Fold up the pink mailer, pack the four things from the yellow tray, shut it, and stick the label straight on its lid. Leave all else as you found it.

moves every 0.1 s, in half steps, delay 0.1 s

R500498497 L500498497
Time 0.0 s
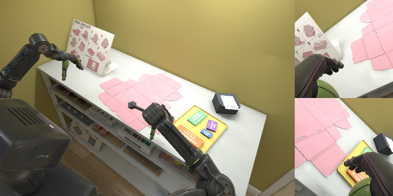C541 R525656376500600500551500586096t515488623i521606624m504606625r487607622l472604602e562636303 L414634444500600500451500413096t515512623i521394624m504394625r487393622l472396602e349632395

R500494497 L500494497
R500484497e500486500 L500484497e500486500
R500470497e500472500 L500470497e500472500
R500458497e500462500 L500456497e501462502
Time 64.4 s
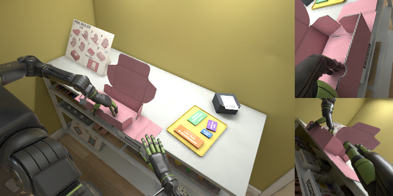C541 R517687354475572565472431567030t556604574i527643597m504653602r482645598l460623585e503631256 L455680416493600499401492485096t516508623i521396625m504392625r487393622l472396602e363625441

R506520489522514510500e452564503 Lm502503502
R502510496511506506500 Lm502504502
hold
R498498504500500500500
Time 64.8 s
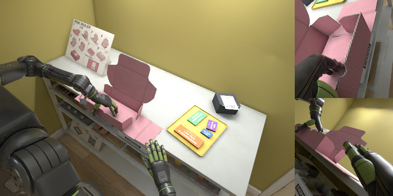C541 R518690352477561575482421559030t556604574i527643597m504653602r482645598l460623585e494644256 L455680416493600499401492485096t516508623i521396625m504392625r487393622l472396602e364625441

hold
Lm502504502
Lm502505502
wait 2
Rt506497501i499497503m500499501
Rt520478514i498490511m500491509r501497503 Lm502505502
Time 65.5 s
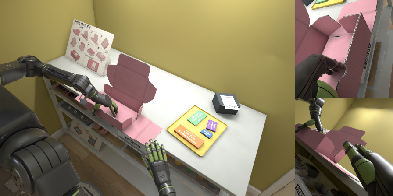C541 R518690352477561576482421559030t556604574i527643597m504653602r482645598l460623585e494644256 L456680416493600499401492485096t516508623i521396625m504393625r487393622l472396602e364625441

Rt519448532i496477520m500477517r502488511l503496505
Rt493422545i495468522m500467519r504476518l506493508 Lm502506502
Rt450412536i496476515m500471513r504471518l509488512
Rt447437518i498485507m500477506r503481510l509486512
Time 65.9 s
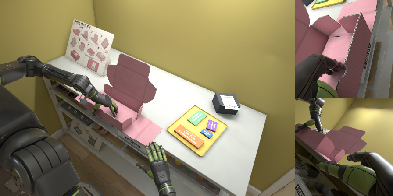C541 R518690352477561575482421559065t568540615i522615620m504624622r485626613l465618592e494644256 L456680416493600499401492486096t516508623i521396625m504393625r487393622l472396602e364625441

Rt460467502m500487502r501486506l505490508
Rt484485497l502494504 Lm502506502
Rt492493497
hold
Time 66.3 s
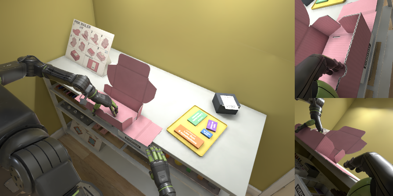C541 R518690352477561575482421559096t518490624i521602625m504607625r487608622l471605602e494644256 L456680416493600499401492486096t516508623i521396625m504393625r487393622l472396602e364625441

Rt498498499l501499501
Lm502507502
Rl501500500
Rl500501500
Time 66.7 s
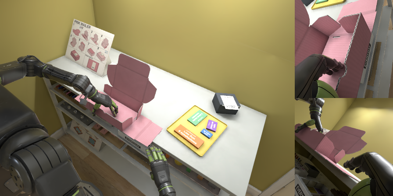C541 R518690352477561575482421559096t515488623i521602625m504607625r487607622l472604603e494644256 L456680416493600499401492486096t516508623i521396625m504393625r487393622l472396602e364625441

hold
hold
hold
Lm502507503
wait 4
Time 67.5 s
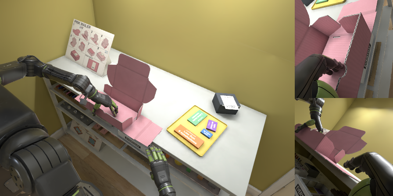C541 R518690352477561575482421559096t515488623i521603625m504607625r487607622l472605602e494644256 L456680416493600499401493486096t515508623i521396625m504394625r487393622l472396602e364625441

Lt499499500
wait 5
Lm502508502
hold
hold
hold
hold
Lt500500501
hold
Lt501500500
hold
hold
hold
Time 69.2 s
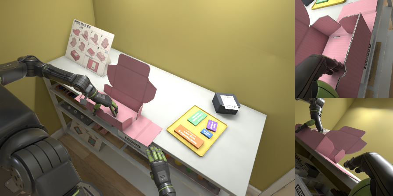C541 R518690352477561575482421559096t515488623i521603625m504607625r487607622l472605602e494644256 L456680416493600499401492486096t516508623i521396625m504394625r487393622l472396602e364625441

hold
Lm502507502
hold
Lt499500500
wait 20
Lm501507503
hold
hold
hold
hold
hold
Lm502507502
hold
hold
hold
hold
hold
hold
hold
hold
hold
hold
R502530511504500502500t500502501i501500500m500497500r500497500l500498501e486540529 Lm502507501
R500558524510498502500t500504501i500498500m500495500r500495500l500497502e471574558
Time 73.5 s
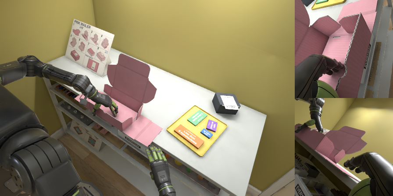C541 R518690353477561576482421558096t515488623i521604625m504607625r487607622l472604602e494644256 L456680416493600499401493486096t516508623i521396625m504393625r487393622l472396602e364625441

R491558535510498502500t500509503m500499501e470574565
R480540537507498502500t500505501i500499500m500495500r500497500e472554550
R465518539i500501499r500497500l500497501e466542528
R454500541t500503500i500502499r500496500l500496502e458534513 Lm502507503
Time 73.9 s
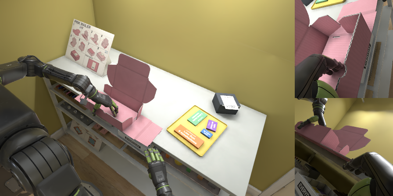C541 R515701360474556579483417553089t515495625i521597627m504601625r487601622l472601604e488657267 L456680416492600499401492486096t516508623i521396625m504394624r487393622l472396602e364625441

R460480536m500496500r500496500l500499501e463522504
R472466525500498500500t500504500i500498498m500495500r500496500l501497502e475512499
R485450516500496500500m500495500r500496500l501498501e493498490 Lm502508503
R492438512500494500500t499503499i500508497m500495500r500496500l500496502
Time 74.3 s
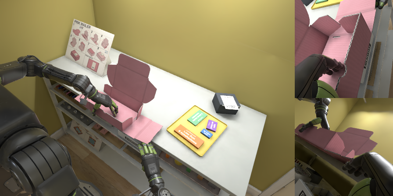C541 R508696366474555579482417553081t516499625i521594627m504594625r487596622l472597606e480663269 L456680416492600499401492486096t516508623i521396625m504393625r487393622l472396602e364625441

R496432514497490500500t499503500i500511499r500496500l500497501
R496430520496486498500t500504500m499496500r500495500l500496502
R493428528496482498500t500505500r500495500
R488430535496480498500m500495500r500495500l500494502e550474514
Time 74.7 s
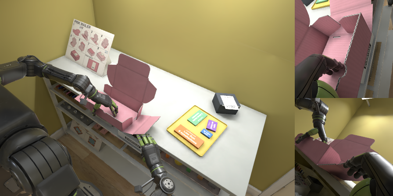C541 R507682369468558575477418553078t515503625i521601626m504589625r487590622l472593608e485659266 L456680416492600499401492486096t516508623i521396625m504394625r487393622l472396602e364625441

R486432542496478498500t500504500i500503499r500496500e552476525
R483436547499478499500i500499500m500499500r500501500l500499500e549482537
R480442553499478499500t501513500i500492502m500497500r500502500
R477446555499478499500t501519499i500490502m500495500r500501500l500501500
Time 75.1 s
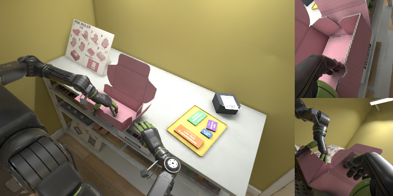C541 R503669378457560568468420550070t515508625i521599626m504585625r487587622l472589609e495654271 L456680416493600499401493485096t516508623i521396625m504394625r487393622l472396602e364625441

R476452560499476499500t501526496i500486501m500492499r500498500l500499500 Lm501508502
R474460564499476499500t501521495i500487499m500491499r500495500l500495500
R474472567499478499500t501514496i500490498m500493499r500493500l500494500
R470482568499478499500t499480503i500498498m500503501r500495500l500496500
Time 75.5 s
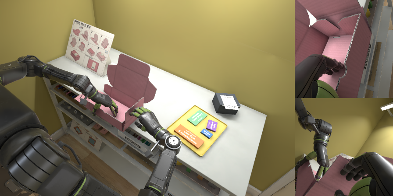C541 R498660391447561558458421545028t517536621i521580627m504576624r487585622l472586609e503653286 L456680416493600499401493486096t516508623i521396625m504394625r487393622l472396602e364625441

R471494564499480499500i501502498
R477504558499484499500t499482503i501502499m500504501r500498500l500498500 Lm502507502
R486520545500488500500
R493534528500492500500t500502500i500501500r500497500l500497500
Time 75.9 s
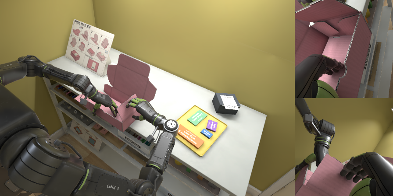C541 R493659403439562550452421539049t515515624i522578625m504579625r487580622l472582609e505653304 L456680416493600499401493486096t516508623i521396625m504394625r487393622l472396602e364625441

R495540515495496494500t500501500i499499501m500497500e500496521
R497536508492500488500
R498524504t500504499m500498499r500496500l500496500
Rt500508499i500497499m500497499
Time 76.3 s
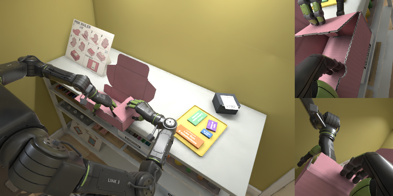C541 R493666406440565547448424540050t515516624i521579626m504582626r487578622l472580609e504652311 L456680416493600499401492486096t516508623i521396625m504394625r487393622l472396602e364625441

hold
hold
Lm501507503
R497504500i500496500
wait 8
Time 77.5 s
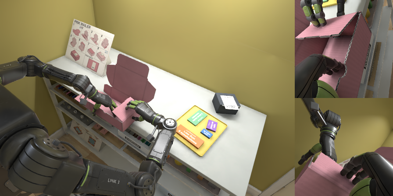C541 R493667406441566547448424540047t515519624i521580625m504582625r487575622l472576609e504652311 L456680416493600499401492486096t516508623i521396625m504394625r487393622l472396602e364625441

Lm501506502
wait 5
Lm502506501
hold
hold
hold
hold
Lm502506503
hold
hold
R497504500499500499500
hold
hold
hold
hold
Lm501507503
hold
R496506501496500496500
R494514503487500485500
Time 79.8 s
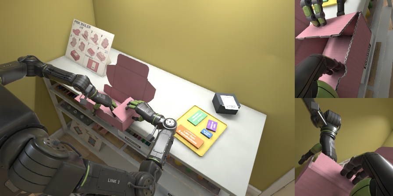C541 R493667406441566546448425540047t515519624i521580625m504582625r487575622l472576609e504652311 L456680416493600499401492486096t516508623i521396625m504394625r487393622l472396602e364625441

R493522504479500473500
R488526505475500469500
R485528508472500469500r500499500 Lt500501501
R484532509471500467500 Lt500503501m502507502
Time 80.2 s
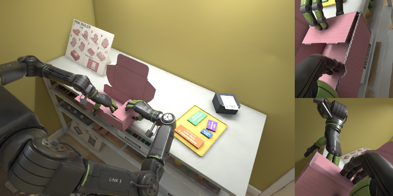C541 R493668406451578539438438547042t516523624i521579625m504581624r487576622l472576609e508649310 L456680416493600499401492486096t515508623i521396625m503393626r487393622l472396602e364625441

R482540510468500464500 Lt500503500
R483550508467500463500
R483560508465500461500
R483572508464500463500t500502500i500493500m499499503l500499500 Lm504508502
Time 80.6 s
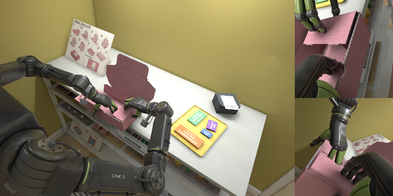C541 R492666407469591527428459556041t515523624i521581625m505578622r487575621l472576609e512642313 L455680416492600499401492485096t516512623i521396625m503392626r487393622l472396602e364625441

R501502507500500500500i500493501 L501502507500500500500t499500500
R508506503507500510500 Lm504509502
Rt500505499i500494500l500499500 Lm502508501
Rt500504499i500495499m500499501l500498500 Lm500504500
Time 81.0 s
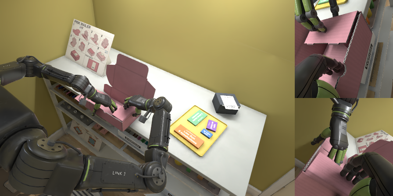C541 R492665409472593525427462557040t516523624i521577625m504577624r487575621l472576609e513641314 L456680417494600500401494485096t515513623i521396625m507397627r487393622l472396602e363626441

Lm500502499
R496508498r500499500 Lm499501499
Lm499500500
Lm499500500
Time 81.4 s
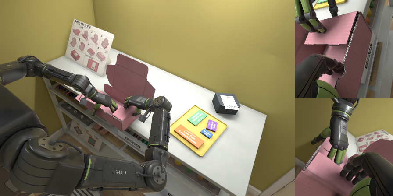C541 R492665409473593524426464557040t516523624i521577625m504577624r487575621l472574609e513641314 L456680417493600499401493485096t515513623i521396625m506398625r487393622l472396602e363626441

L499498496497494503500m499499500
L501490489497480506500m499498500
L501480483495470507500m499497500
L501472483497466506500m499497500
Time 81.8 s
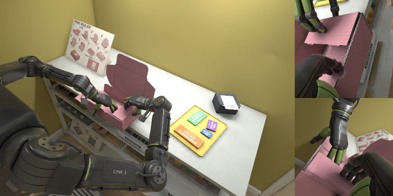C541 R492665409473593524426464557040t516523624i521577625m504577624r487574621l472574609e513641314 L456679416492600498403491479096t515512623i521396625m505397625r487393622l472396602e365626440

L493460490497466506500
L480438502497468503500
L468426515497472500500
L460436533495474494500
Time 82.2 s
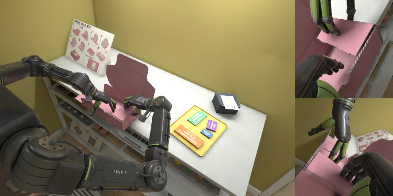C541 R492665409473593524426464557039t516523624i521577625m504577624r487574621l472574609e513641314 L454671414490599493411488456096t515512623i521396625m504394625r487393622l472396602e368624441

L458456549492476488500e431478511
L457476560488476481500e413488503
L458488564486476478500
L457496566484476477500
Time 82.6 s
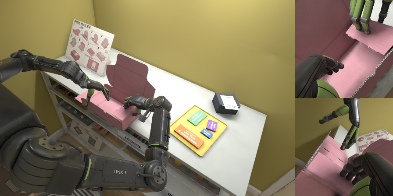C541 R492665409473593524426464557039t516523624i521577625m504577624r487574621l472574609e513641314 L447660423500599486420492441096t515512623i521396625m504394625r487393622l472396602e355620443

L457496566486476478500
L454498560486476478500
L452502551486476478500
L445508541486476478500
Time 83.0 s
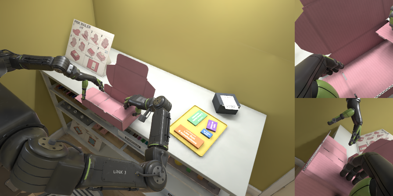C541 R492665409473593524426464557039t516523624i521577625m504577624r487574621l472574609e513641314 L438660436520595477431497428096t515512623i521396625m504394625r487393622l472396602e335620439

L443514532484474479500
L445522525484474479500
L451530523486474478500
L459540521488472478500
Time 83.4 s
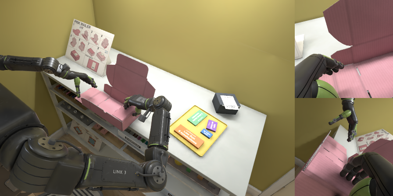C541 R492665409473593524426464557039t516523624i521577625m504577624r487574621l472574609e513641314 L427663444540587472445498416096t515512623i521396625m504394625r487393622l472396602e318618432

L471538515490476482500
L485522508495486491500
hold
L500498497500500500500
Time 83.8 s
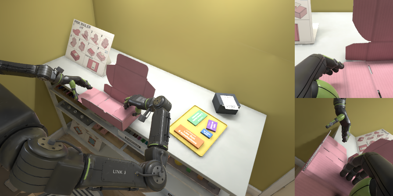C541 R492665409474593524426464557039t516523624i521576625m504577624r487574621l472574609e513641314 L421669447554580474459498409096t515512623i521396625m504394625r487393622l472396602e310618426

L500498497
hold
hold
hold
L501498499
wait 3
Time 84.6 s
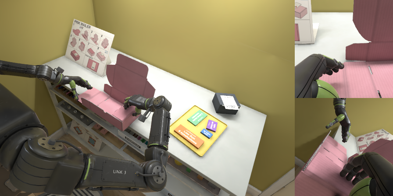C541 R492665409473593524426464557039t516523624i521576625m504577624r487574621l472574609e513641314 L421669447554580474459498409096t515512623i521396625m504394625r487393622l472396602e310618426

L500500497t500502499i500495498m500499499
Lt500509496i500488494m500493496r500497498l500499499
Lt501517491i500480488m500487492r500490494l500493495
Lt502519487i500480486m500480486r500481487l499489492
Lt501515488i500487489m500486489r500481486l498484485
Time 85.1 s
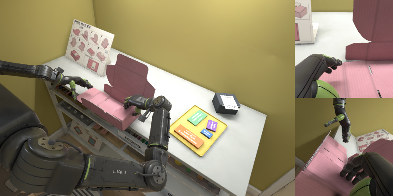C541 R492665409473593524426464557039t516523624i521576625m504577624r487574621l472574609e513641314 L422669447554580473459498409096t515525617i521382619m504384619r487386618l471391599e310618426

Li500492491m500490492
Lt501503496m500495496r500494494l500494493
hold
Ll499497496
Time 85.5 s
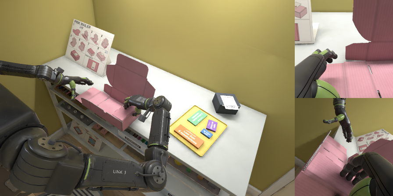C541 R492665409473593524426464557039t516523624i521576625m504577624r487574621l472574609e513641314 L422669447554580473459498409096t517537608i521371608m504370609r487370605l471380589e310618426

L501498499t498500499
L520514501500494500500
L545534505500488500500l499497496e543546515
L556540514500488500500e557552519
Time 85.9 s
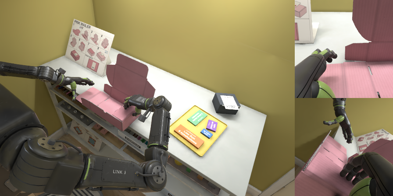C541 R492665409474593524426464557039t516523624i521576625m504577624r487574621l472574609e513641314 L424672447555580475461498408096t515536606i521370607m504370608r487369604l471379589e312620427

L555530526l499497496
L548518532
L543510536500504500500l499497496
L537504523501514499500
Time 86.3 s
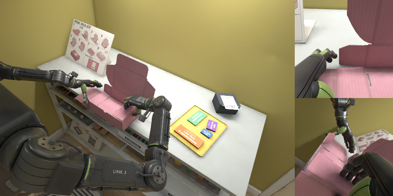C541 R492665409473593524426464557039t516523624i521576625m504577624r487574621l472574609e513641314 L436678453556580477464498407096t515537606i521370607m504370608r487369604l470379588e323629431

L530500503501526499500l499497496
L523498484500532500500l499497496
L524496473500538500500
L528496459499540499500t501499500i504505504l499497496
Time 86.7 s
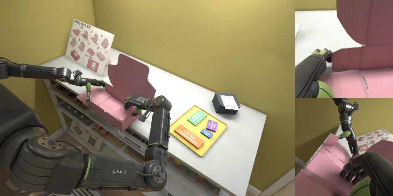C541 R493665409474594524426465557040t517521624i521575625m504576624r487574621l472574609e513641314 L441678455551579467449498414096t515537606i516365602m503370608r487369604l470378587e329627434

L529498452499542499500i504507506
L517498471500528500500i504505503
L505498488
hold
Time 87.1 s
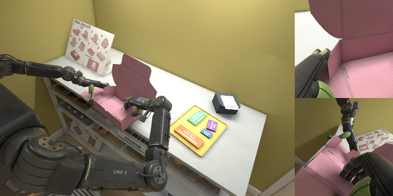C541 R493665409474594524426465558041t518521624i521576625m504577625r487574621l472574609e513641314 L445678448543579456430498428096t515536606i521371607m504370608r487369604l470377586e334624437

hold
L498498486501496501500i502501501
L496498474501490501500t500501500e492502497
L496498469500488500500e489506494
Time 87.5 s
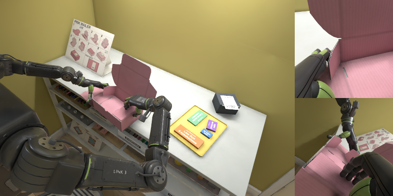C541 R493665409474594524426465558040t518521624i521575625m504577625r487574621l472574609e513641314 L445678446543579457432497427096t515536606i521370607m504370608r487369604l470377586e334624437

L496498471501488499500e490510492
L498496483501492499500e495510494
L500496492t499499500i502503503
hold
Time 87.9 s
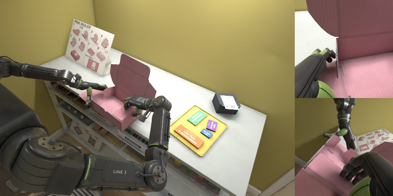C541 R493666409474594523426465557040t517521624i521575625m504577625r487574621l472574609e513641314 L445678443547579461438498422096t515537606i521370607m504370608r487369604l470377586e332626436

Lt500499500
hold
hold
L497500500
L489500515499506499500t501500501i501502501
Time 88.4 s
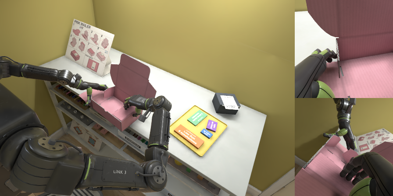C541 R493666409474594523426465557040t517521624i521575625m504577625r487574621l472574609e513641314 L445678442547579461438498422096t515536605i522370608m504370608r487369604l470377586e332626436

L480498532497510497500
L471496542497508497500
L467496544496504496500
L465496545495502494500i499499499
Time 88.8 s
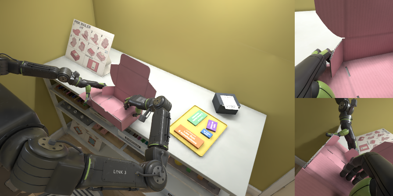C541 R493666409474594523426465557040t517521624i521576625m504577625r487574621l472574609e513641314 L441677448546578457434498425096t515536606i522372608m504370608r487369604l470377586e330622436

L462494548495500494500i499498499
L462494545495500494500i499498499
L464494541495500494500
L479496524
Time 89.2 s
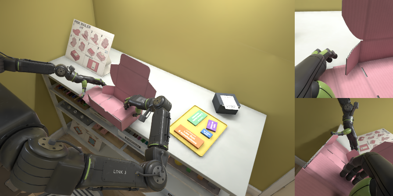C541 R493666409474594523426465557040t517522624i521576625m504577625r487574621l472574609e513641314 L433677458549574454434498425096t515536607i521370607m504370608r487369604l470377586e325620435

L491498508
hold
hold
hold
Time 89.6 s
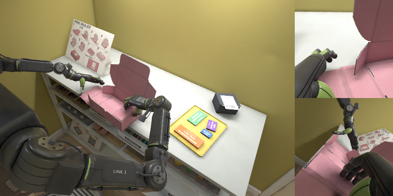C541 R493666409474594523426465557040t517522624i521576625m504577625r487574621l472574609e513641314 L431676461550573453434498425096t515536607i521370607m504370608r487369604l470377586e324621434

hold
Lt500499500i500501501
Lt500495506i500507507m500504504r500502502
Lt502488511i500513512m500507508r500508508l500502502
Lt501482513i500518513m500517513r500512511l501509509
